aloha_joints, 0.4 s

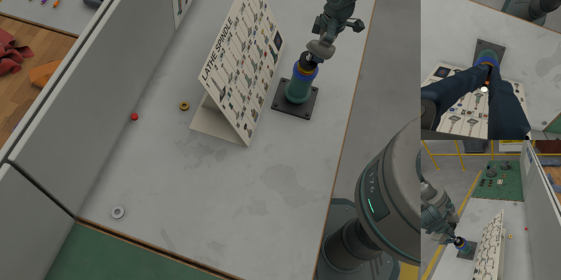R joints 58 34 119 0 28 -38, 280 -396 245, -1 0 -100, 33 94 0, 7. Torso joints 344. Base. Camera 591 341 1116, 1 -46 -89, -100 -2 1
[1.006, 0.585, 2.070, -0.009, 0.492, -0.660, 0.07, 0.344, 0.000, 0.000, 0.000]

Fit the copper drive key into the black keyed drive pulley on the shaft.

[1.008, 0.592, 2.069, -0.008, 0.485, -0.664, 0.05, 0.344, 0.000, 0.000, 0.000]
